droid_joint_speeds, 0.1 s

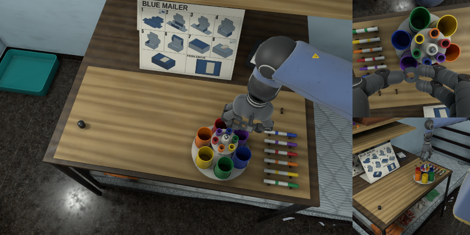R joints 110 63 -114 119 -80 3 74, 636 -417 990, 2 -1 -100, 34 94 0, 20, tips 0 -24 159, 15 19 160, -15 19 160. Torso joints 735. Base. Camera 268 -207 1797, 44 1 -90, 0 -100 -1

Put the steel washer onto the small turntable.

[0.20, -0.15, -0.03, 0.24, -0.01, 0.15, 0.36, 0.96, 0.000, 0.000, 0.000, 0.000, 0.000, 0.000, 0.000, 0.000, 0.000, -0.006, 0.000, 0.000, 0.00]
